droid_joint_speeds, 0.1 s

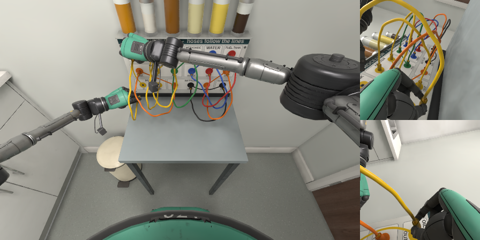R joints 82 11 -91 72 40 -12 0, 623 180 264, 71 29 -64, 1 91 42, 4, tips 14 31 124, 16 55 125, 7 45 63, -10 43 56, -22 42 51. L joints 43 45 -62 60 -12 44 31, 596 201 66, 66 -40 -63, -4 82 -57, 0, tips 13 -36 124, 16 -59 126, 6 -45 62, -10 -43 56, -22 -42 51. Torso joints 311. Base. Head 0 50. Camera 102 0 578, 60 0 -80, 0 -100 0

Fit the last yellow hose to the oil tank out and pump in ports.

[-0.02, -0.12, -0.03, -0.21, 0.01, 0.05, -0.01, 1.00, 0.000, 0.000, 0.000, 0.000, 0.000, 0.000, 0.000, 0.000, 0.000, 0.000, 0.000, 0.000, 0.000, 0.000, 0.000, 0.20, -0.15, -0.04, -0.21, -0.07, 0.04, 0.09, 1.00, 0.000, 0.000, 0.000, 0.000, 0.000, 0.000, 0.000, 0.000, 0.000, 0.000, 0.000, 0.000, 0.000, 0.000, 0.000, 0.000, 0.000, 0.000, 0.00, 0.00, 0.00]
